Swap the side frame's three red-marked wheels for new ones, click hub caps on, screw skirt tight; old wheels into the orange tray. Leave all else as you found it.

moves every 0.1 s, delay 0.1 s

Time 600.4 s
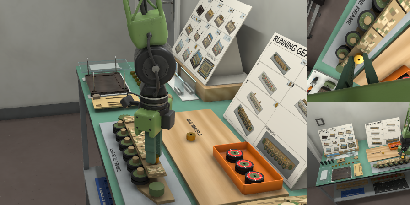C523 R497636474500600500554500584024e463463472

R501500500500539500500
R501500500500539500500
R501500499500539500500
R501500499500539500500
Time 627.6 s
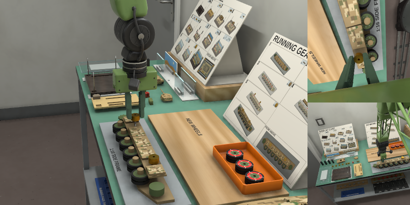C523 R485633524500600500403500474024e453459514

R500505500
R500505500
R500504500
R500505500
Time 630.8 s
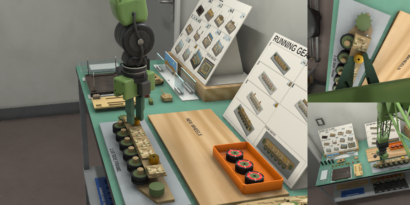C523 R485636524500600500580500560024e455462514

R500501499500538500500
R500501500500538500500
R500501500499538500500
R500501499499538500500
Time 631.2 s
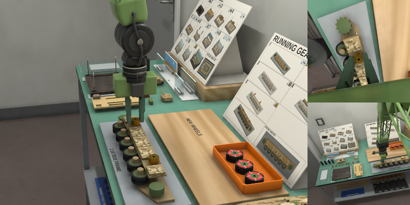C523 R485636524500600500600500506024e455462514

R500501499500538500500
R500501500500538500500
R500501500500539500500
R500501499500539500500
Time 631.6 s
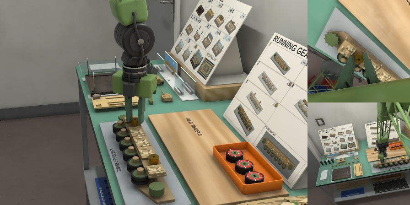C523 R485636524500600500586500449024e455462514

R500501499500538500500
R500501500500535500500
R500501500500522500500
hold
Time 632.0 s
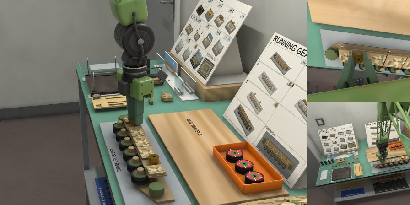C523 R485636524500600500553500415024e455462514

hold
hold
R500501500500492500510
R500501500500483500500
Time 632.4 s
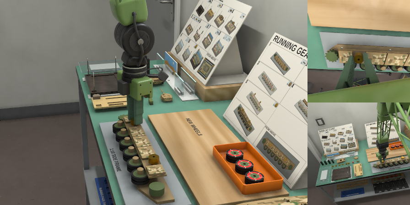C523 R485636524500600500556500417026e455462514

R500501500500473500500
R500500500500465500500
R500500500500461500500
R500500500500460500500
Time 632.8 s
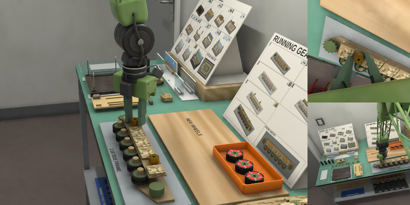C523 R485636524500600500589500454034e455462514

R500500500500461500500
R500500500500462500500
R500500500500461500500
R500500500500461500500
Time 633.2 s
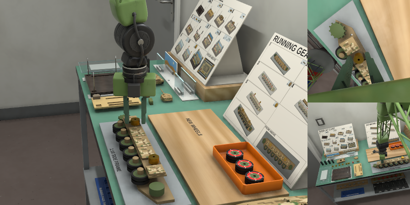C523 R485636524500600500599500513034e455462514

R500500500500461500500
R500500500500461500500
R500500500500461500500
R500500500500461500500
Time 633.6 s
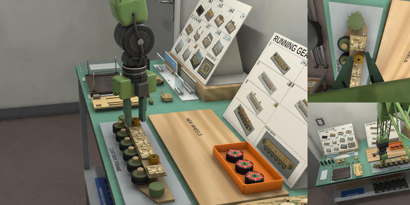C523 R485636524500600500574500567034e455462514

R500500500500462500500
R500500500500462500500
R500500500500461500500
R500500500500461500500
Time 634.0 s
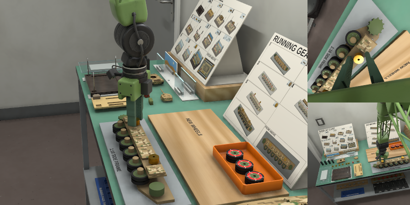C523 R485636524500600500524500597034e455462514

R500500500500461500500
R500499500500461500500
R500499500500461500500
R500500500500461500500
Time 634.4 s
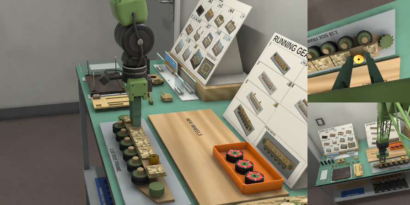C523 R485636524500600500472500596034e455462514

R500501500500461500500
R500500500499461500500
R500500500499461500500
R500500500500462500500
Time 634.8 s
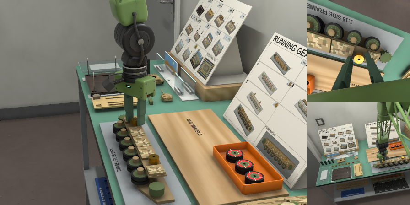C523 R485636525500600500418500557034e455462514

R500500499500462500500
R500500500500461500500
R500500500500461500500
R500500500500461500500
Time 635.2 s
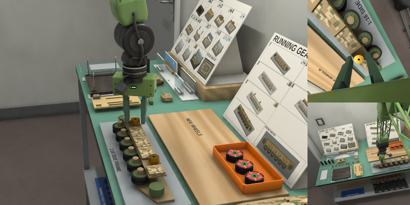C523 R485636524500600500400500501034e455462514

R500500500500461500500
R500500500500461500500
R500500500500461500500
R500499500500461500500
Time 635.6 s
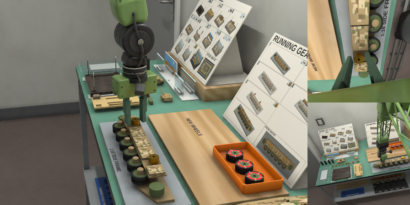C523 R485636524500600500417500444034e455462514

R500500500500462500500
R500500500500462500500
R500500500500461500500
R500500500500461500500
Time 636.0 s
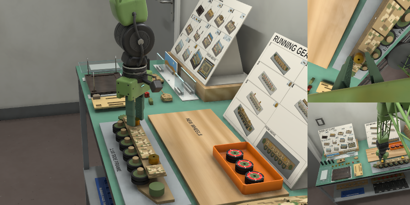C523 R485636524500600500464500407034e455462514

R500500500500461500500
R500500500500464500500
R500500500500478500500
hold
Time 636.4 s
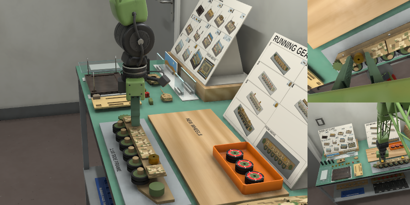C523 R485636524500600500512500401034e455462514

R500500500500499500500
hold
R500500500500502500466
R500500500500509500500
R500500500500517500500
